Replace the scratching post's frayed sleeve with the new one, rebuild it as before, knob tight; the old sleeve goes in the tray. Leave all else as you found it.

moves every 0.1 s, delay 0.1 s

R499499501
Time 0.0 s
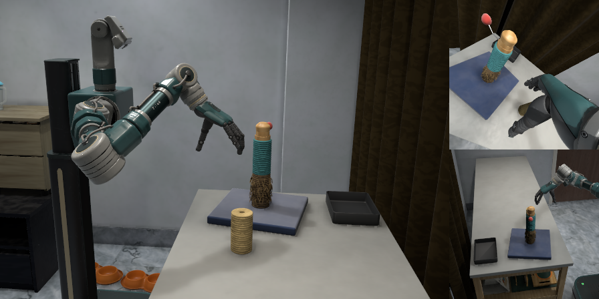C514 R497579561499600501599501490096t515488623i521606624m504606625r487607622l472604602e426572508

hold
Ri501500500r500489501l500498501
Ri502500500m501500500r500458494l502476507
Ri502500500m502500500r502437467l506446496
Rm502500500r503449447l507439468
Rr502476456l505461455
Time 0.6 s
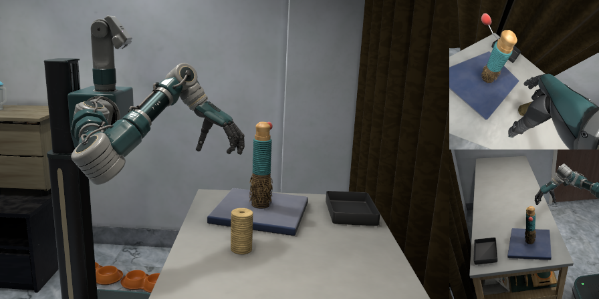C514 R497579561499600501599501490096t515488623i523605624m505606625r488551603l476563606e426572508

Rl501489465
Rr500500496l500501484
Rr500500498l500501494
Rr500501496l501500497e495495498
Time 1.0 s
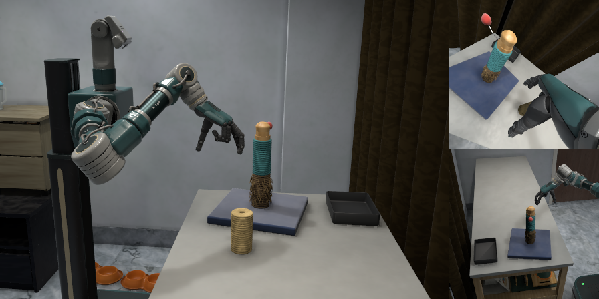C514 R497579561499600501599501490096t515488623i523606624m506606625r490539570l478539563e426572508

Re491488496
Rr500500498e488482495
Rr500500499e488482495
R499499502
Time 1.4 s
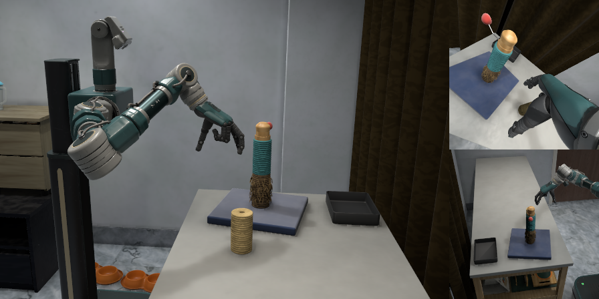C514 R497579561499600501599501490096t515488623i523606624m506606625r490540567l479539560e424568507

hold
hold
hold
hold
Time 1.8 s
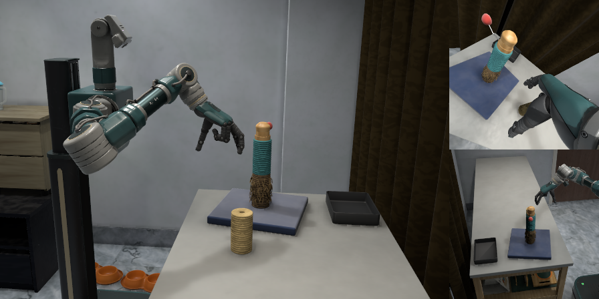C514 R497579561499600501599501490096t515488623i523606624m506606625r490540566l479539560e423565506

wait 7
R500500502
hold
Re471447497
R499499501e457415501
hold
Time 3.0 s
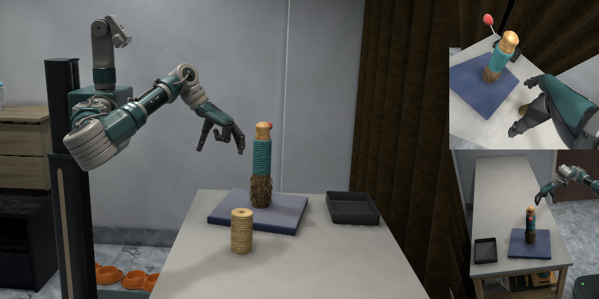C514 R498579563499600499600501492096t515488623i523606624m506606625r490540566l479539560e422558506

hold
hold
hold
R497497495
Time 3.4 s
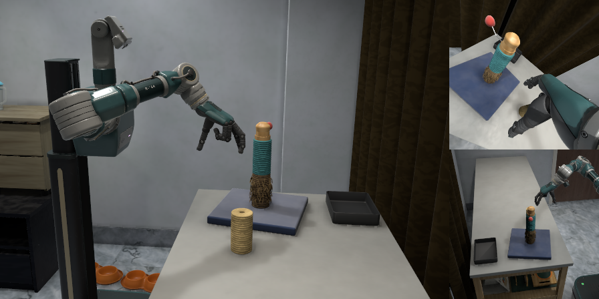C514 R498579561499600500600501490096t515488623i523606624m506606625r490540566l479539560e415546507

R499492501e498491499
R500482502e499483499
R499474502e499477499
R498470501e498476500
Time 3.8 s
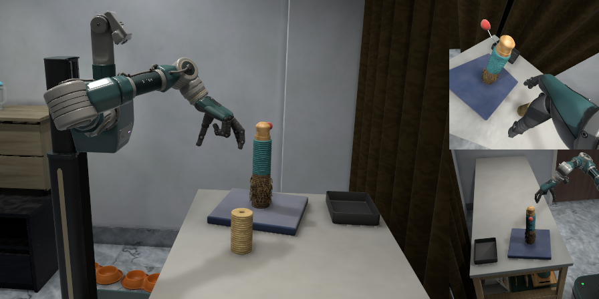C514 R497573561499600501599501489096t515488623i523606624m506606625r490540566l479539560e413537507

R499473501e498478500
R499478501e499482499
R499479501e499482499
R499479501e498481499
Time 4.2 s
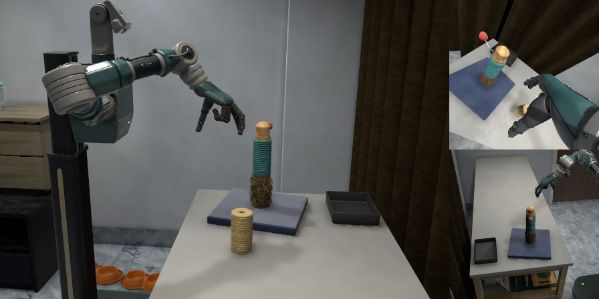C514 R497563561499600501599501489096t515488623i523606624m506606625r490540566l479539560e413529507

R499480502e498481499
R499480502e499482499
R499483501e498483499
R499489501e498488498
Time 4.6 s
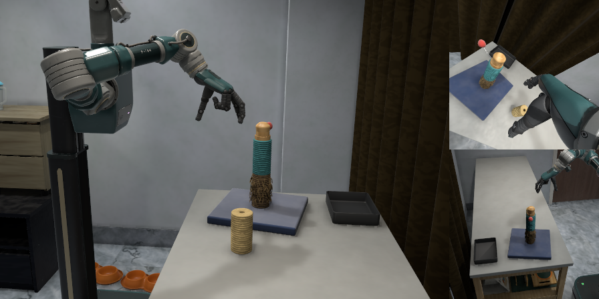C514 R497556561499600501599501489096t515488623i523606624m506606625r490540566l479539560e413520507

R499496501e498495498
hold
hold
hold
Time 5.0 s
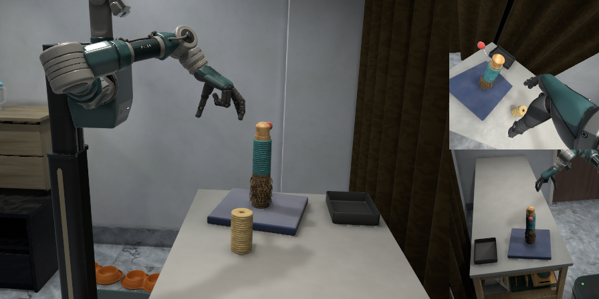C514 R497555561499600501599501489096t515488623i523606624m506606625r490540566l479539560e413519507

hold
B502501498
B509504486
B521510468
B532515449
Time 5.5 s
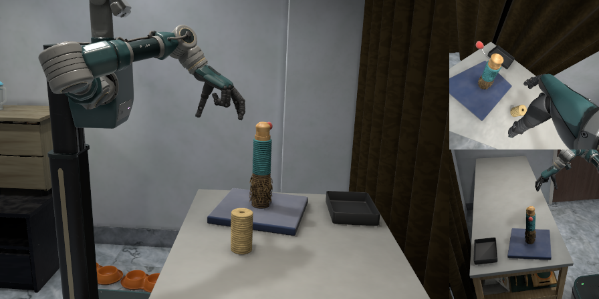C514 R497555559499600501599501487096t515488623i523606624m506606625r490540566l479539560e412519507

B538517442
B537516445
B528513458
B514507477
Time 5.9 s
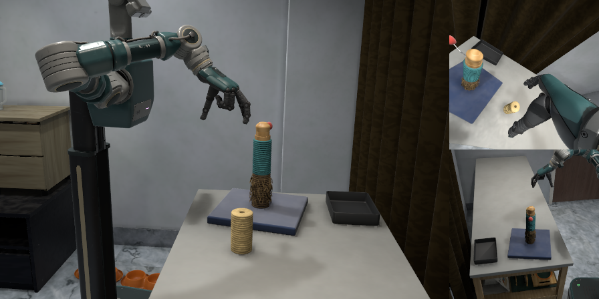C514 R502555547499600501596501471096t515488623i523606624m506606625r490540566l479539560e408519510

hold
hold
hold
hold
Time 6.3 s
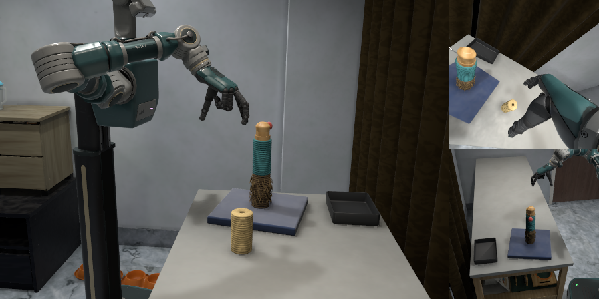C514 R500555546500600501595501470096t515488623i523606624m506606625r490540566l479539560e407519510

hold
hold
hold
hold
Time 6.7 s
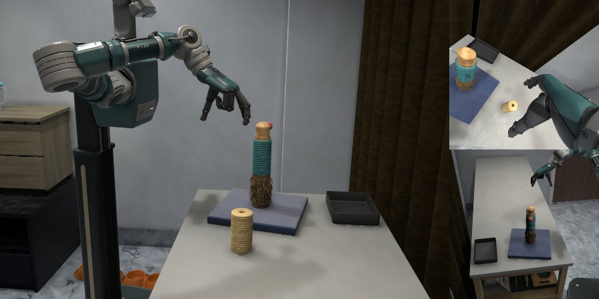C514 R501555546499600501595501470096t515488623i523606624m506606625r490540566l479539560e407519510

R509501515500511500500t500504501i500493501m500496500
R519503529500523500500t500510501i500487501m500490500
R529504544500533500500t500511501i501486501m500488500
R532504548500538500500t500512500i501495500m500488500e575449540
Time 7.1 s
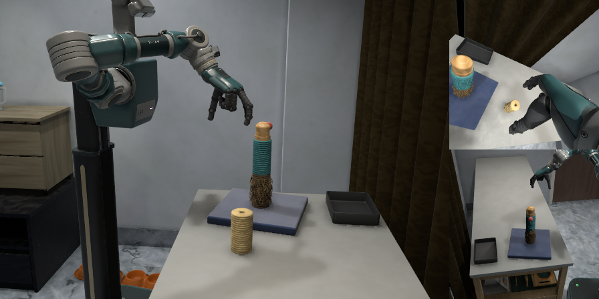C514 R507556555499600501584501446084t515497624i523593626m506597625r490540566l479539560e422508515

R533505550500541500500t500505500i500496500m500495500e581453553
R533505550499542500500t500504500m500496500e579465562
R532505550500542500500t500511501i499494500m500495500r500501499l500500499e575480566
R532505549500540500500t500502500i500499500m500498500r500501500e566491567
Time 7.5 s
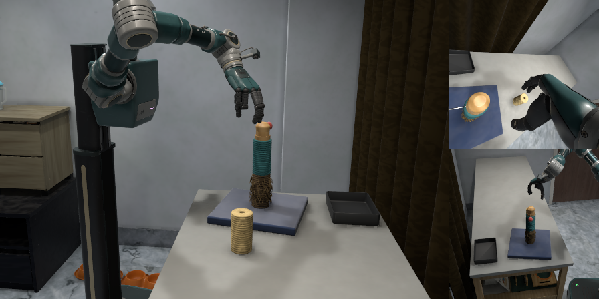C514 R521558574499600501542501409069t515505625i523589626m506590625r490540566l479539560e454493538

R527504542500535499500
R521504534499528500500
R511502519500516500500
R504500508500506500500
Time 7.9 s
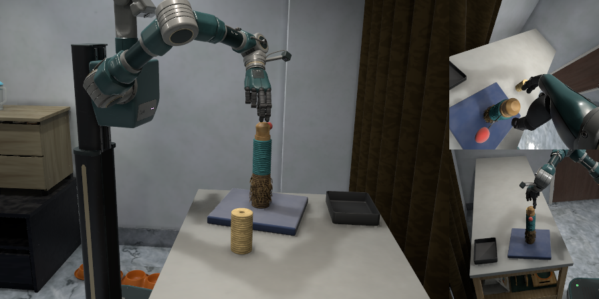C514 R530560588499600500504500400069t515505624i523589626m506589625r490541566l479539559e470493558

hold
hold
hold
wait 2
R499500503
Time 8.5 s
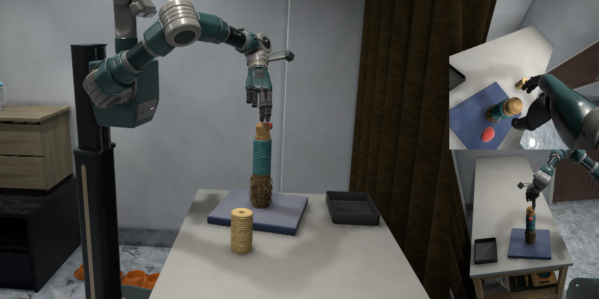C514 R530560587500600500503500400070t515504624i523589626m506589625r490541566l479539559e471493558

hold
hold
hold
R500510501t500503500i500498500m500497500
R501520500t500509500i500492500m500492500
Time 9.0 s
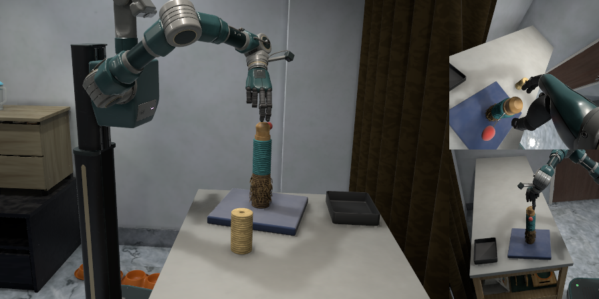C514 R530560588500600500503500400070t515505624i523589626m506589625r490541566l479539559e471494558

R501525500t500512500i500489500m500488500
R501522501t500512500i500489500m500488500
R499514502t500510500i500488500m500488500
Rt500509500i500489500m500493500
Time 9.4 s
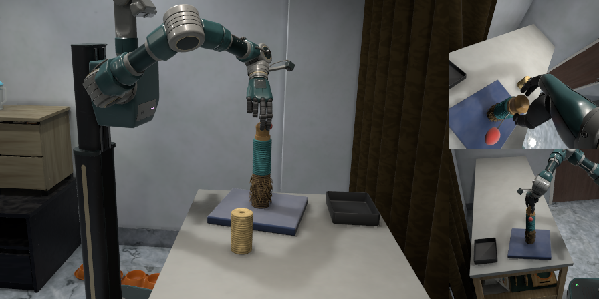C514 R531569588499600500503500400045t515517624i524577626m506576625r490541566l479539559e474498557

Rt500507500i500494500m501500500
Rt500506499i500496499m500495498
Rt502523493i498488496m500487495r500500497l500501498
Rt503537486i498480494m499479492l501500497
Rr500500497l501500497
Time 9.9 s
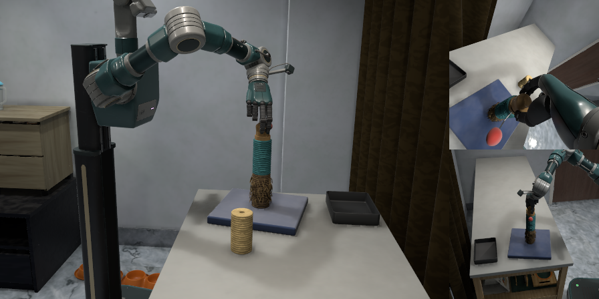C514 R531570588500600500503500400035t516522624i524571625m506573625r490541565l478539558e474498557

Rt503537486i498479494m499479493r500500497l501501498
Ri497479494r500500497l501501498
R498498501t503538485m499478492l500500498
Rr500500497l500500498
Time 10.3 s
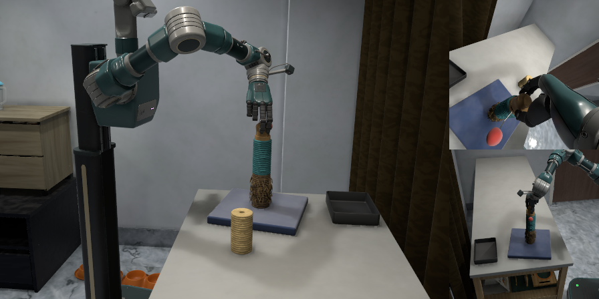C514 R531570588500600500503500400034t516522624i525570625m506573625r490541561l479540555e474498557

R498498502t503537486i497480494l500500498
Rt503535487i497481494m500480493r500501497l500501498
Rt502533488i497482495m500481494l500501498
Rt502531489i497483495m500482494r500501498
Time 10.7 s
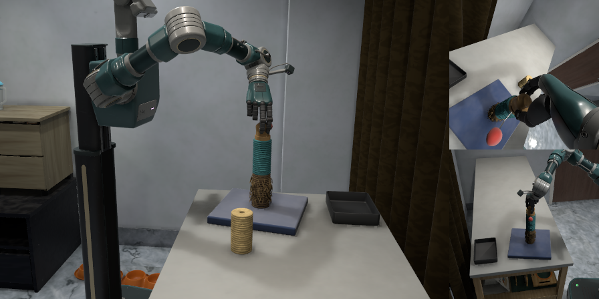C514 R531570588500600500503500400034t516522624i524570625m506572625r490541558l479541552e474498557

R498498502500497500500t502529490i498484495m500483494r500501498l500501499
R498498502500490500500t501528491i498484496m500484494e495496496
R499498502500481499500i498485496m500484495r499501499
R499497502500472499500t501527492
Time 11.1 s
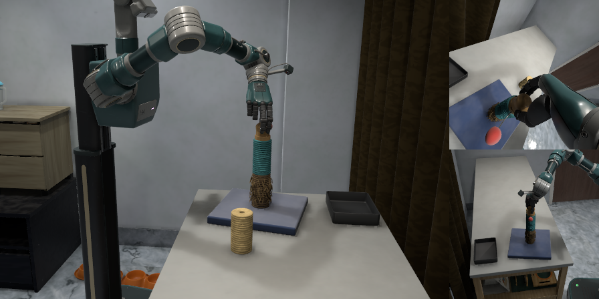C514 R531570588500600500508500400035t516522624i525570625m506572625r490542556l478542551e473497557

R499497502500462500500
R500497502500453500500e476501466
R500497502500447499500
R499497502500444499500t501529491r500501500e468510456
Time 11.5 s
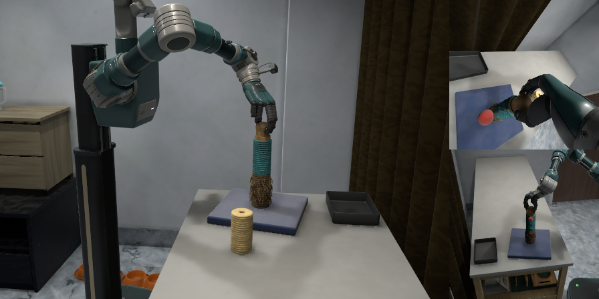C514 R531570588499600500562500421035t516521624i524570625m507572626r489542556l478542551e463497544

R499497502500444499500
R500497502500444499500
R500497501500447499500e472524465
R500497501500451499500
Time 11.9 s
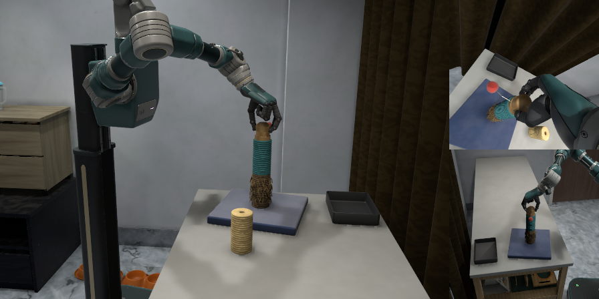C514 R530570588499600500597501477035t516521624i524570625m507572626r490543556l478542551e454503531

R500497501500454499500
R500497501501456500500
R501497501501457500500
R501497501501456500500
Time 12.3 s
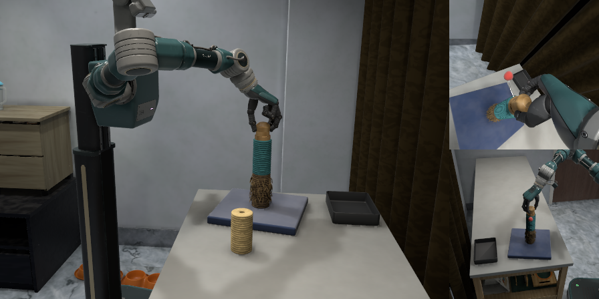C514 R530570588499600499591501541035t516521624i524570625m507572626r490543556l478542551e448512522

R501497501500454500500
R501498501500452500500
R500498501501449500500
R500498501501446501500e533520519
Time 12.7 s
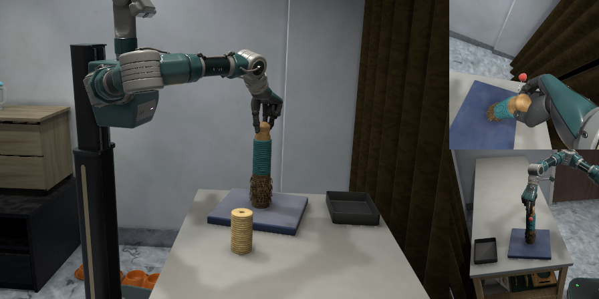C514 R530570588500600499542501591035t518521625i525570625m507571626r490543556l478542551e455526522

R500498501500444501500t499528491m499486495
R500498502500444501500e541509534
R500498502500444501500t498529491
R500498502500448501500t499531490i497485496m500485494e535500539
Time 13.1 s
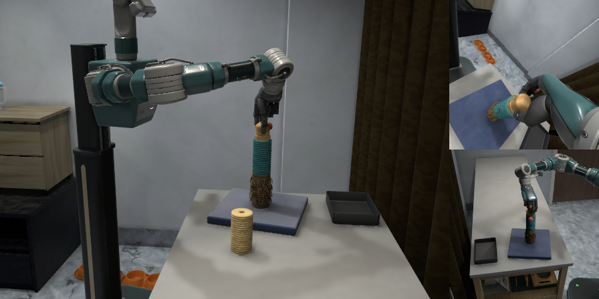C514 R530569588501600499477501597035t518521624i524570625m506571626r490543556l478542551e466530530

R500498502500467501500
hold
R499498503500498501500t498532489i498483495m499484494
hold
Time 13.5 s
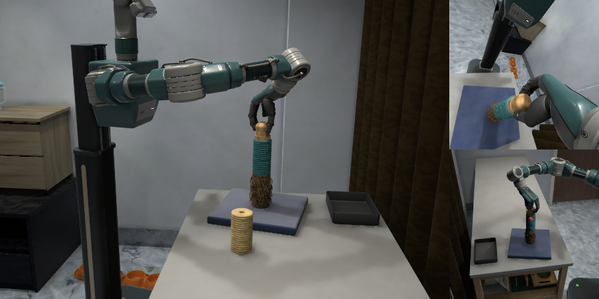C514 R530569588500600500435500576035t517521624i524570626m507572625r490543556l478542551e475530540

Rt499531490i498484496
R499498503500502500500t499515497i498492499m500492498
R500498503500504500500t501500500i499500500m501500500
R500498503500519500500t500499500i500501500m500501500
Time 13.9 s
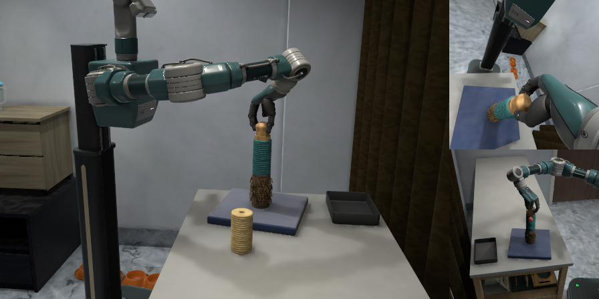C514 R530569588500600500436500576036t517521624i524570626m507572626r490543556l478542551e475530540

R500499503500539501500t500499500i500502500m500501500e477498474
R499499502500554501500t499499500i500501500m500502500
R498498501500559500500t500498500i499503500m500504500
R498498502500559500500t500494499i499507499m500507499r500500503l500500502e459490468
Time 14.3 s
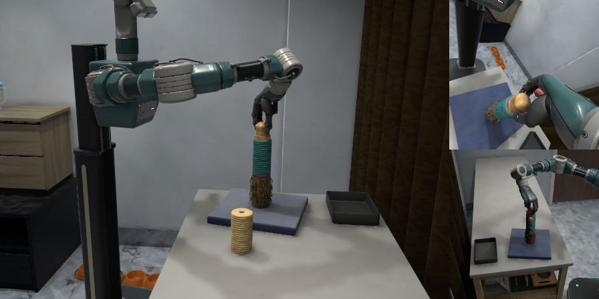C514 R530569588500600500474500597040t517518625i525573626m507574626r490543556l478542551e467529531

R499499503501558500500t499495499m500505499r500500504l501498505
R500499503501555500500t499498500i500504500r500498506l500499503e467474484
R500500503501550499500t499500500r500499503l501498505
R500499503501546499500i500499500r500497504e481467499
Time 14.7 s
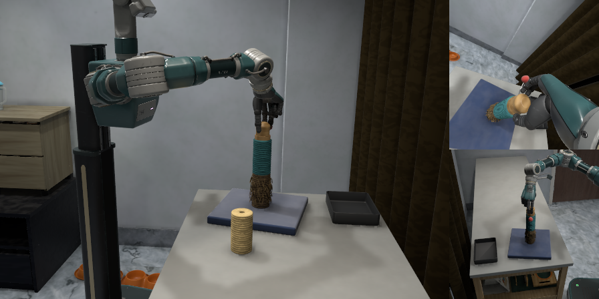C514 R530569588500600499550501586052t516513624i524580625m507580625r490542560l478540555e453523521

R499500502501543500500t499501500i500499500r500498504
R499499502501542500500l500500502
R499500502500543500500r500500502
R500499502500546500500r500501501e512485514
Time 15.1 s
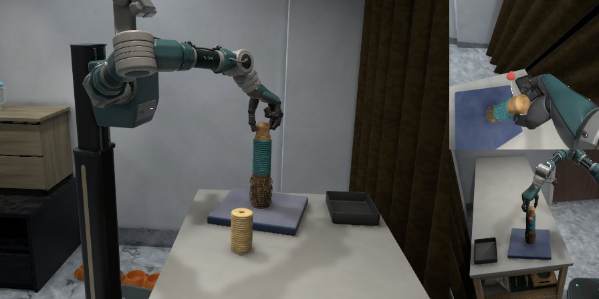C514 R530569588500600500594500535050t515514624i524579626m507580625r490539565l478539559e448508524

R500499501500550500500
R500500501500554500500
R500500501500557500500
R500500502500559501500
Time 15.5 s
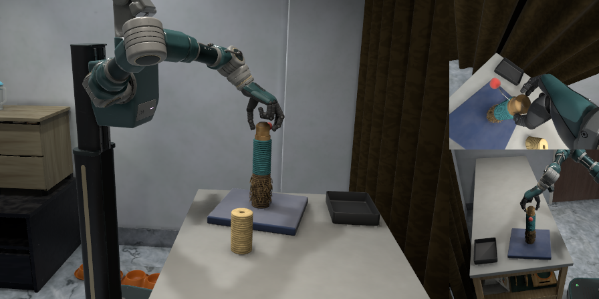C514 R530569588500600501597500477050t515514624i524579626m507580625r490540566l478539559e454504530

R499500501500560501500e535487546
R498501501500560501500e532487549
R498500500499560501500e529492547
R498500501500560502500
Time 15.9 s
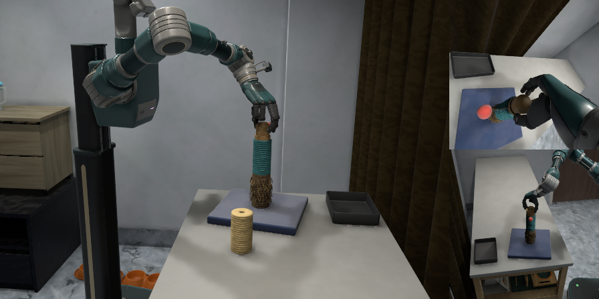C514 R531569588501600501541500409050t515514624i524579626m507580625r490540566l478539559e470497551

R498501501500559502500e525510534
R498501502500544502500
R498499502500522501500
hold
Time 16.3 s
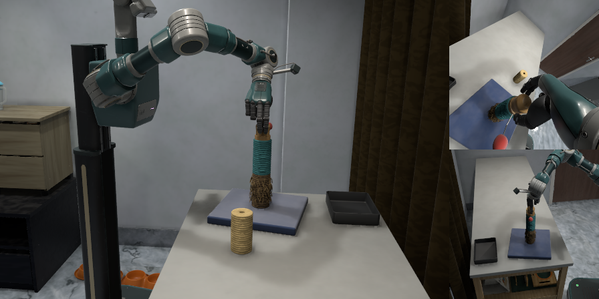C514 R531569588500600500474500403050t515514624i524579626m507580625r490540566l478539559e477500561

hold
hold
hold
hold
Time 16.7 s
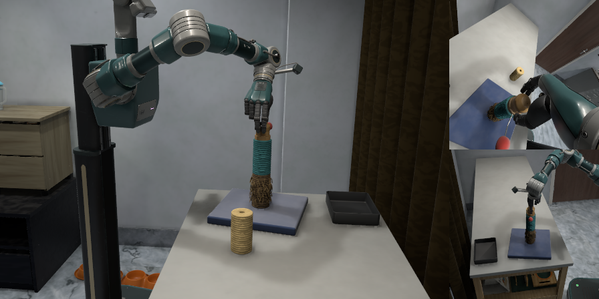C514 R530569587500600500472500404050t515514624i524579626m507580625r490540566l478539559e477500561

R499501502
R499502501
hold
R500500501
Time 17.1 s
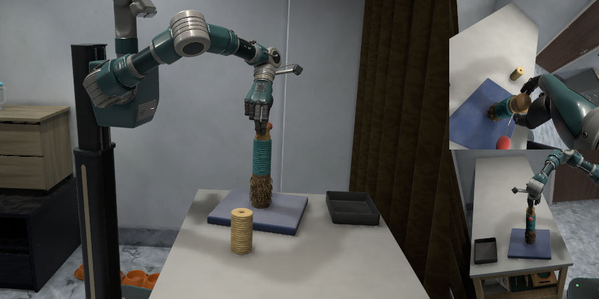C514 R530570587500600500473500404050t515514624i524579626m507580625r490540566l478539559e477500561

hold
hold
Rt500504500i500496500m499497500
Rt500509500i500495500m499491500
Rt500505500i500494500m500490500
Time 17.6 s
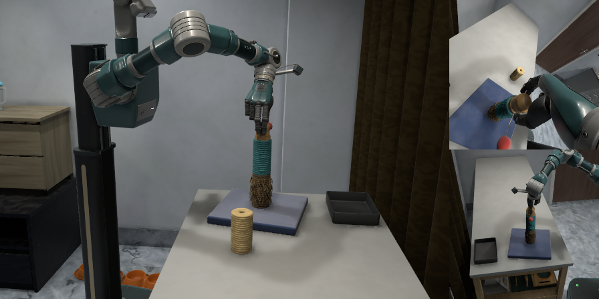C514 R530570587500600500473500404043t515518624i524576626m506577625r490540566l478539559e477500561

Rt500504500i500494500m500496500
Rt500501500i500498500m500499500
Rt502520495i499491498m500491497r500500498l501500499
Rt503534490i498485496m499484495r500500497l501500497
Rt503532490
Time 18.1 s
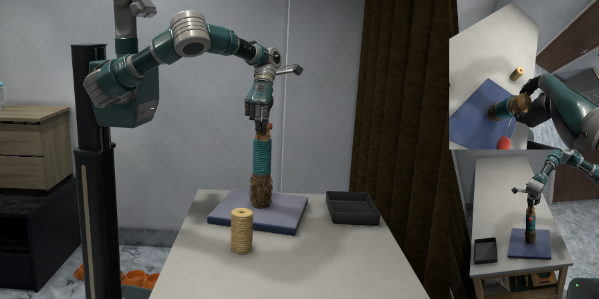C514 R530570588500600500473500404036t515522624i524572625m506573625r490540564l479539558e477500561

R499499501500493500500t503532490i498484496m499483495r500500497
R499499501500473500500r500500497l501500498
R499498501500452499500t502530490l501501498e482490477
R499498502499442499500i499485496r500500497l500501498
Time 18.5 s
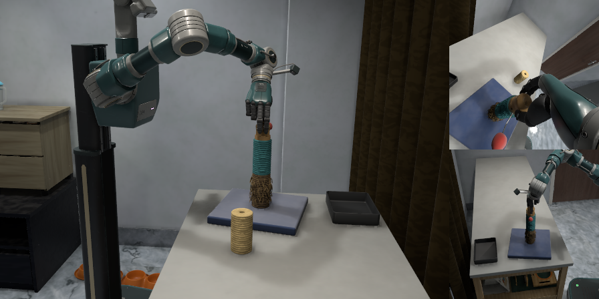C514 R531570588500600501506501400035t516522624i523571625m505572625r490540561l479540555e473498556

R500498502499440499500
R500498502499440499500t501532489i498485496r500501497l500500498e470503458
R500498501500440499500
R500498501500440499500t501529491i498487497m501485495r500501498l500501498e465515454
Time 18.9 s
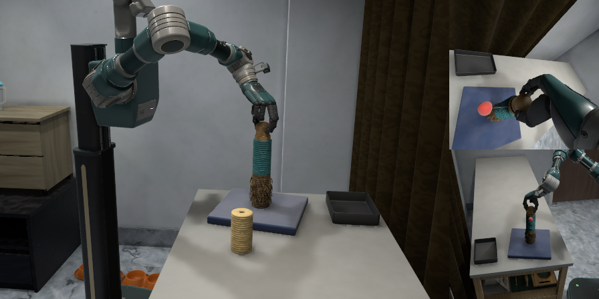C514 R530570588500600500570500429035t515522624i524571625m505572625r490541558l479540553e465498545

R500498501500442500500t501526492i499488497m501486495r500501498
R501498501500445499500t501525493m501488496
R501498501500448499500t500523494i499490498r500501499l500501499e476525470
R501498501500452499500t500522494i499491498m500489496r499501499
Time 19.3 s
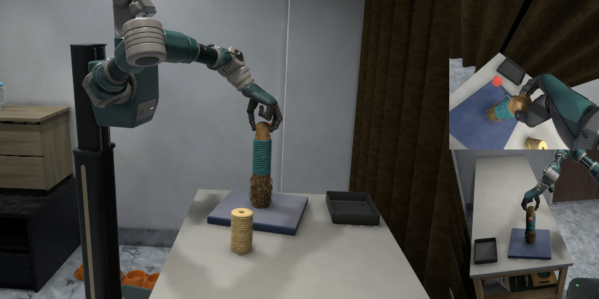C514 R530570588499600500600501509035t515521624i524571625m506572625r490542556l478542552e450508526

R501498501500456499500t500521494r499502499
R501498501501457499500t500521495i498492498m500490497
R501498501501457500500t501525494i498491498m500489496
R501498501501456500500t501530491i498488497m500486495
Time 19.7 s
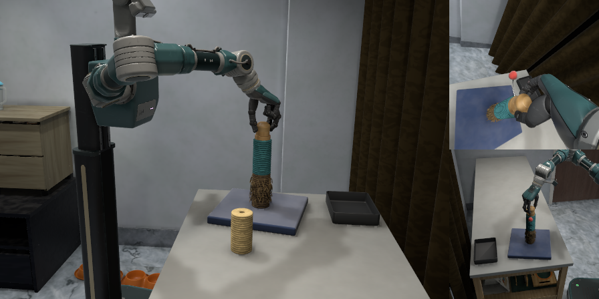C514 R530570588500600499577501564036t516521624i524571625m506572625r490543556l478542551e449517521

R501499501500454500500t501532490i498486497m500485495
R501499501500450500500
R500499501500445501500t500530491i498487497m500486495
R500499502501442501500t500528491e540517527
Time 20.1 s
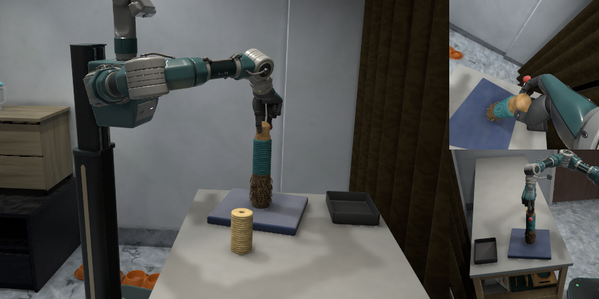C514 R530569588501600499519501598035t516522624i524571626m506572625r490543556l478542551e458528524

R500499502501440501500t499526493i498488497m499487496
R500500502500439501500t499524493i498490497m499488496e542503541
R499500502500446501500t498522494m500489496
R499499503500467502500
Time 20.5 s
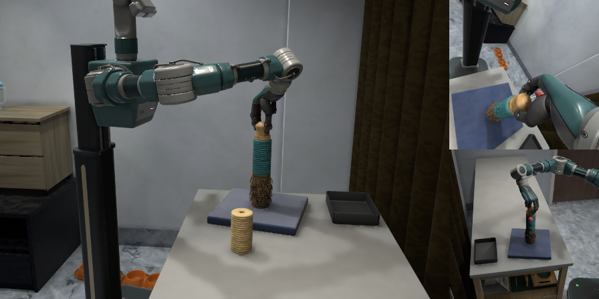C514 R530569588501600500450501587035t516522624i524571625m506572625r490543556l478542551e470530534

Rt498524494i498489498m500488496
R499499503499498501500t499529491i498487497m499486495
Rt500530491i498486497m499485495
Rt500527492i498488497m500486495
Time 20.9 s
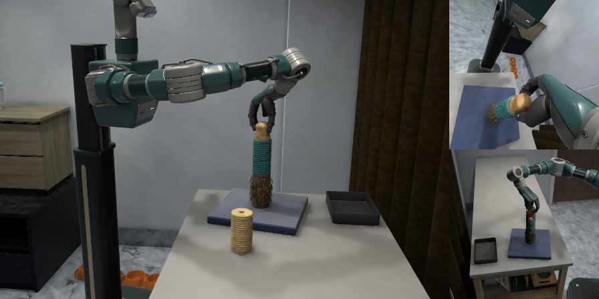C514 R530569587501600500434501575035t516522624i524571625m506572625r490543556l478542551e475530540

R499499503500502501500t500512497i499495499m500494498
R499499503500505501500t500499500i500501500m501500500
R499499503500521501500t500499500i500501500m500501500
R500499503500540500500t500499500i500502500m500502500e475500472
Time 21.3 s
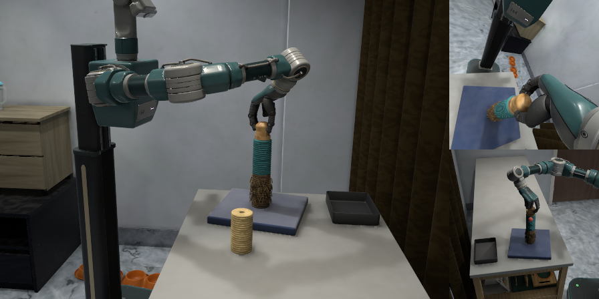C514 R530569588500600499443501582039t516519624i525573625m506573625r490543556l478542551e474530538

R499499502501554500500t500499500i500502500m500503500
R498499501501558500500t500497500i500504500m500504500e460493464
R499499502501559500500t500494500i500506500m500505500r500498504l501498503
R500498503501558500500t500496500i499505500l500499503e463483476
